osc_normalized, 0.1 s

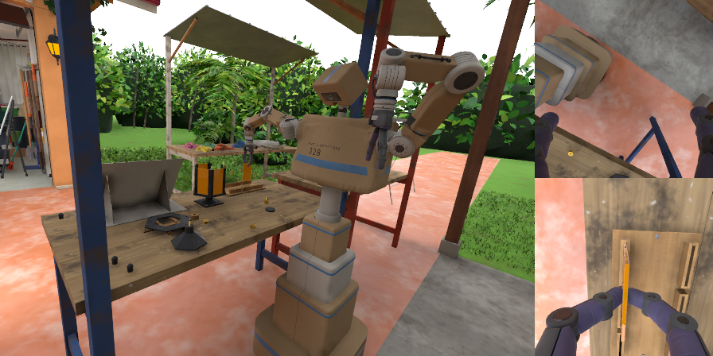R -132 -759 155, 0 0 -100, 1 100 0, 0, tips 0 -6 145, 0 7 146. L 314 283 410, 0 0 -100, 82 57 0, 126, tips 0 75 146, 0 -74 147. Base. Camera 1096 564 515, -72 -65 -24, -69 72 9

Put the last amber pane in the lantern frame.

[0.035, 0.010, 0.118, -0.001, 0.002, 0.041, 1.00, 0.000, 0.000, 0.000, 0.000, 0.000, 0.000, 0.000, 0.000, 0.000, 0.000, 0.000, 0.000, -1.00, 0.000, 0.000, 0.000, 0.000, 0.000, 0.000, 0.000, 0.000, 0.000]
